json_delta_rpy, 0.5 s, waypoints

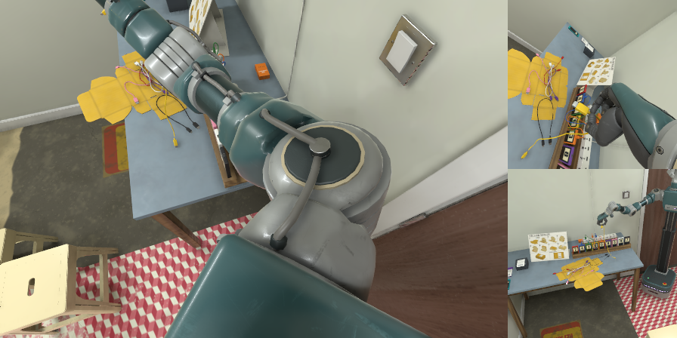R 681 -468 1232, -14 -9 -99, 53 -85 0, 0, tips 18 38 106, 19 52 109, 7 45 62, -10 44 55, -22 42 50. Base. Head -63 62. Camera 85 -63 1564, 21 -42 -88, -89 -46 0

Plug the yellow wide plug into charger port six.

{"arm": {"position": {"x": 26.4, "y": 85.6, "z": 67.3}, "rotation": {"roll": -2.5, "pitch": 3.7, "yaw": 7.5}, "grip": 0.01, "thumb": {"thumb_x": 1.1, "thumb_y": 11.7, "thumb_z": -6.3}, "index": {"index_x": 3.1, "index_y": -11.5, "index_z": -7.7}, "middle": {"middle_x": 0.0, "middle_y": 0.2, "middle_z": 0.7}, "ring": {"ring_x": -0.1, "ring_y": 0.2, "ring_z": -0.2}, "little": {"little_x": 0.5, "little_y": 0.0, "little_z": 0.4}}, "base": {"forward": 0.2, "left": 0.0, "turn_left": 0.0}}
